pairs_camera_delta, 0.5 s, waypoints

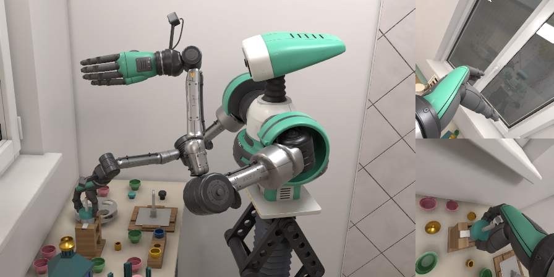R -415 248 1852, -2 93 37, -83 -22 52, 49, tips 15 13 124, 24 78 125, 7 77 125, -10 42 57, -22 41 51. L -260 -186 1332, -83 0 55, 54 -20 82, 96, tips 15 12 123, 21 -106 124, 4 -106 125, -13 -107 122, -28 -104 102. Base. Camera 1108, 3 -92 -38

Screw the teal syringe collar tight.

R: position x=+1 y=-1 z=+0 rotation rx=+0.5 ry=+21.5 rz=+8.4 grip=-14 thumb thumb_x=+2 thumb_y=+19 thumb_z=-3 index index_x=-1 index_y=-9 index_z=-1 middle middle_x=+0 middle_y=-9 middle_z=-2 ring ring_x=+0 ring_y=+0 ring_z=+0 little little_x=+0 little_y=+0 little_z=+0 | L: position x=+0 y=+0 z=+1 rotation rx=+0.1 ry=+0.0 rz=-0.3 | base forward=+0 left=+0 turn_left=+0.0
